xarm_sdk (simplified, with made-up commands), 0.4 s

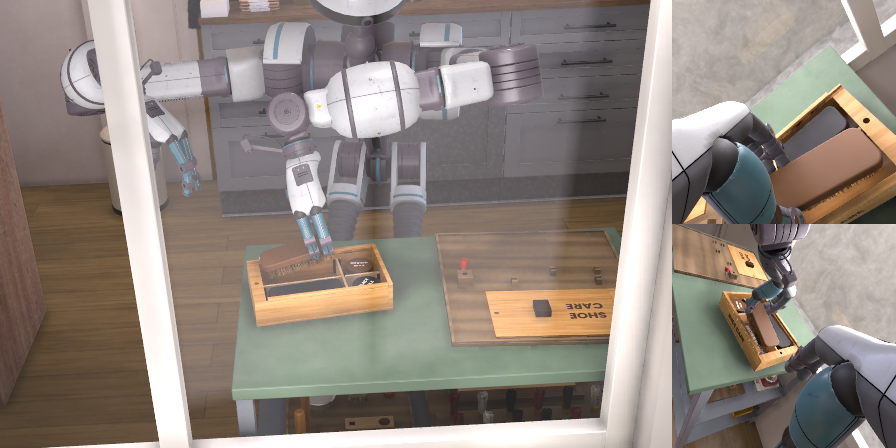R 661 -330 206, 0 0 -100, 58 82 0, 119, tips 21 -14 152, 30 130 154, 6 130 155. L 731 -23 108, -15 16 -98, -93 -35 9, 51, tips 21 -23 153, 30 -94 155, 6 -95 154. Camera 2318 293 1002, -87 -15 -47, -15 99 -4
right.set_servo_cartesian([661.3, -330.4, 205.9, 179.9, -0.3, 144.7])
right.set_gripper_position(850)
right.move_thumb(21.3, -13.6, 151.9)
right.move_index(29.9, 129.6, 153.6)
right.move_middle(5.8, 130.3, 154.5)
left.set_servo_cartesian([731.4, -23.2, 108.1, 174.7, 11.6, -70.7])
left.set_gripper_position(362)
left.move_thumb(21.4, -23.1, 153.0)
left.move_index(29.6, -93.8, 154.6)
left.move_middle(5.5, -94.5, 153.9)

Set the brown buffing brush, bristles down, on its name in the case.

right.set_servo_cartesian([661.6, -330.1, 205.9, 179.9, -0.3, 144.7])
right.move_thumb(21.2, -13.5, 151.9)
right.move_index(30.0, 129.5, 153.6)
right.move_middle(5.7, 130.2, 154.5)
left.set_servo_cartesian([731.5, -23.7, 76.8, 175.2, 11.8, -70.6])
left.set_gripper_position(258)
left.move_thumb(23.6, -47.9, 147.7)
left.move_index(29.1, -76.9, 151.4)
left.move_middle(5.8, -85.3, 151.9)
